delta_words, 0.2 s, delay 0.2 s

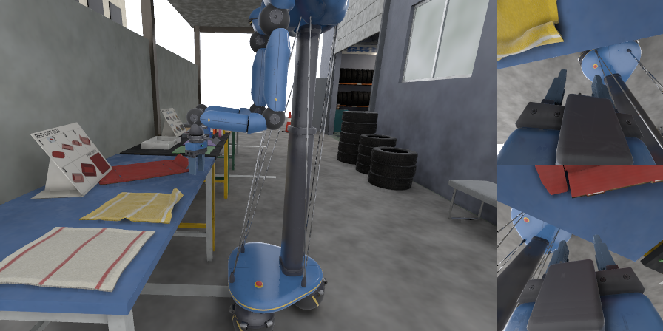R -266 320 1546, 0 100 0, -59 0 80, 50. L -214 320 1098, 0 100 -1, 40 0 92, 50. Base. Camera 1232, 1 26 97, 100 -3 0

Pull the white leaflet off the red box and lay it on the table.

R near 1 tipaway 0 L near 1 tipaway 0 B481433509
